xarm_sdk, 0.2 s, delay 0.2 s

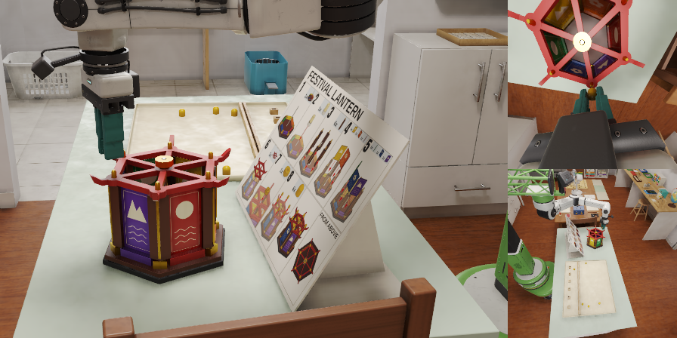R 841 173 203, 0 1 -100, -38 92 0, 17. Base. Camera 768 1096 557, -15 -91 -39, -99 15 2
arm.set_servo_cartesian([840.5, 172.7, 202.8, 179.8, 0.2, -157.6])
arm.set_gripper_position(154)
base.move(0.0, 0.0, 0.0)

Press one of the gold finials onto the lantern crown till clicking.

arm.set_servo_cartesian([841.6, 171.9, 189.3, 179.8, 0.2, -157.7])
arm.set_gripper_position(2)
base.move(0.0, 0.1, 0.0)
